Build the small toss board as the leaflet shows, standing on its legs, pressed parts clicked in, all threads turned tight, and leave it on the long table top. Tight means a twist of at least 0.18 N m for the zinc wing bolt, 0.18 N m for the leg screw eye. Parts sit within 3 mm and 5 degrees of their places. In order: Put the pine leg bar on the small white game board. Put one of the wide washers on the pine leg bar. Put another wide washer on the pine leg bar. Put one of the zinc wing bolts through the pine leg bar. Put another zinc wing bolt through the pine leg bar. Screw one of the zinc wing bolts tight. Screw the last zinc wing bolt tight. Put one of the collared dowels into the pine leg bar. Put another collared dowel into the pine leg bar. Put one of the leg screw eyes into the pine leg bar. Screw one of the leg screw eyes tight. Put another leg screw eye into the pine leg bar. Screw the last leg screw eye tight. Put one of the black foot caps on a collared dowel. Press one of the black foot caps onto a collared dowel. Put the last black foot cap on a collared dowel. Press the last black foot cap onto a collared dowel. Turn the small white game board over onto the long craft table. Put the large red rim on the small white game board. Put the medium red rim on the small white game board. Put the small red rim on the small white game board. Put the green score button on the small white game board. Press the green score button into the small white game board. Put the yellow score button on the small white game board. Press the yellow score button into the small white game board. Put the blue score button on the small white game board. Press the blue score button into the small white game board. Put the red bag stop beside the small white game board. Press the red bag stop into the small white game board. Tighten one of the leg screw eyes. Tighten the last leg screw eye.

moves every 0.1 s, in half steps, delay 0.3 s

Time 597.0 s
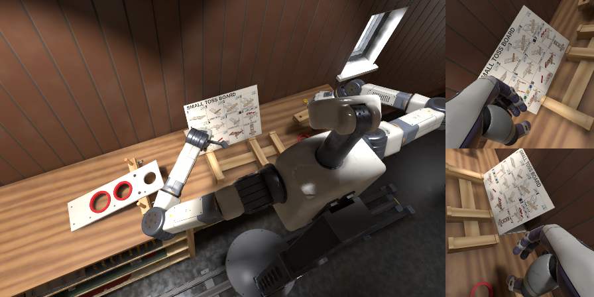C557 R632762486500600500406500534033t515522624i524571626m506571625r490541566l479540559e711689426 L498763429499600500482500402014t515468624i521439625m504439625r488438621l473436609e463736331

L503500501
hold
hold
hold
hold
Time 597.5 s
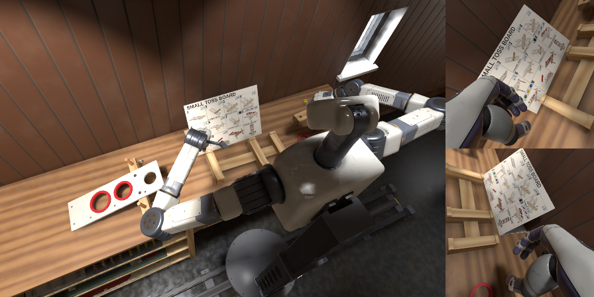C557 R631762485500600500406500534033t515522624i524571626m506571625r490541566l479540559e711689426 L497763428499600500482500402014t515468624i521439625m504439625r488438621l473436609e462736331

hold
hold
hold
hold
R497500502502498499500
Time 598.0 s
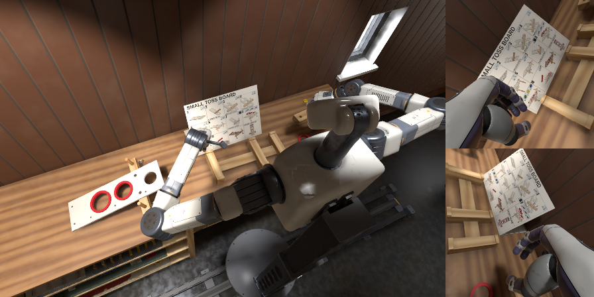C557 R631762485500600500406500534033t515522624i524571626m506571625r490541566l479540559e711689426 L497763428499600500482500402014t515468624i521439625m504439625r488438621l473436609e463736331

R493500507503496498500
R487502513503492498500
R482504519505490497500
R478504524508486497500
R473506528509484496500
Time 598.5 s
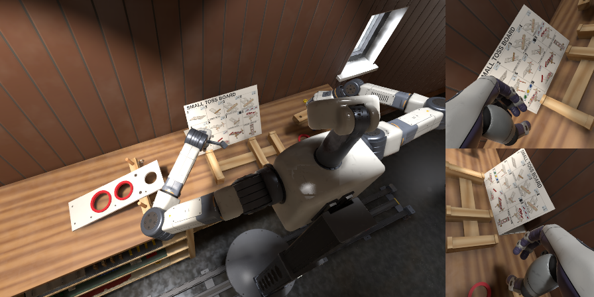C557 R631762486501600502405501532033t515522624i524571626m506571625r490541566l479540559e710689426 L497763428499600500482500402014t515468624i521439625m504439625r488438621l473436609e463736331

R468508531509484496500e478534532 Le500500500
R463510531511484498500e475546531
R463516531509484499500e474556527
R463518534510484501500e472564523
R468524531508488502500e470564520
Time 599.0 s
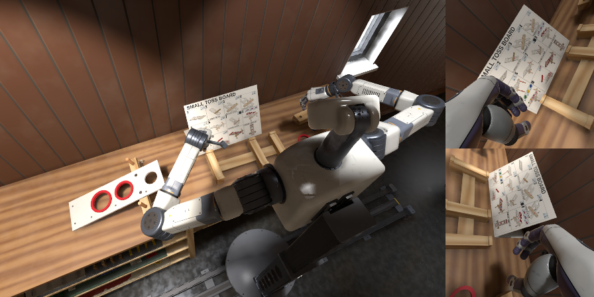C557 R624764493503600509402502520033t515522624i524571626m506571625r490541566l479540559e706694434 L497763428499600500482500402014t515468624i521439625m504439625r488438621l473436609e463736331

R474530529507492503500e472572509
R484534527505494504500e473578499
R495542522502498506500e475582488
R509550518500502507500e480578477
R525558512499508506500e482580466
